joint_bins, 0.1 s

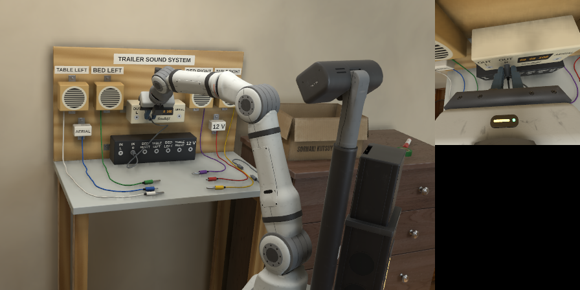R joints 19 17 81 -25 43 38, 671 -279 186, 51 -48 -71, -69 -72 -1, 16. Torso joints 255. Base. Camera -257 1293 686, 37 -88 -31, -91 -41 9

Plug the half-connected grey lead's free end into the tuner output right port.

128 128 128 128 128 128 61 128 128 128 128
